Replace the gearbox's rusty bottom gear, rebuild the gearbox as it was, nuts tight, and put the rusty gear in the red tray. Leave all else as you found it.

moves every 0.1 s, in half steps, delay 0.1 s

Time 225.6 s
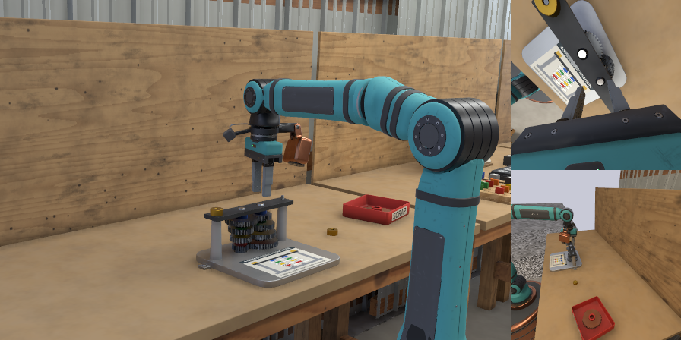C511 R503591640500600499455501589042

R600500585502418500500
R600498585502418500500
R600498587502418500500
R600498587502418498500
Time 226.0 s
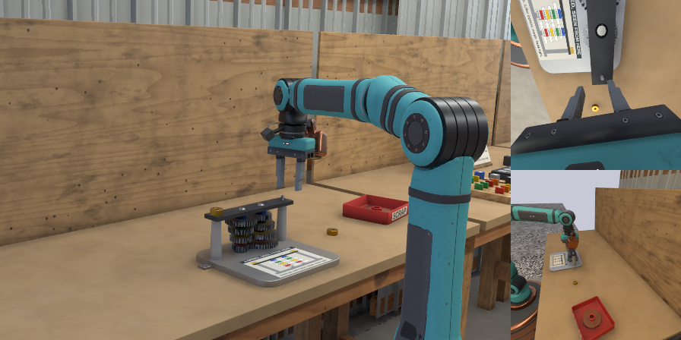C511 R523591658499600499414500550042

R600504585502418498500
R598512586502420500500
R589536577502420500500
R575566565502420500500
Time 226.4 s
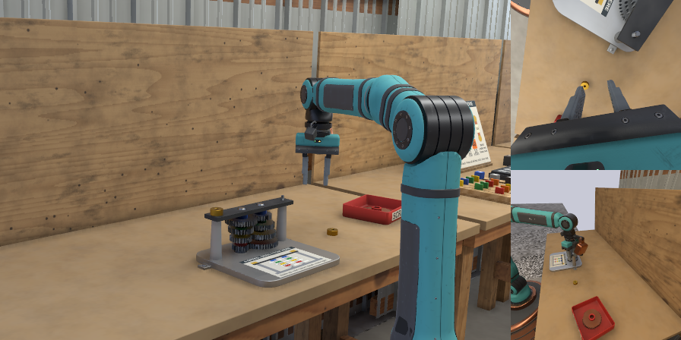C511 R541591674500600499400500501042

R557594547502418498500
R538614531500418500500
R522610517500426500500
R511592505500440500500
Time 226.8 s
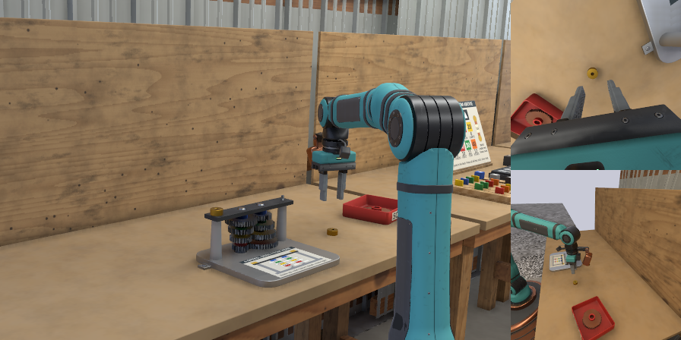C511 R552606685500600500412500452042

R504562501502460500500
R502530498
hold
hold
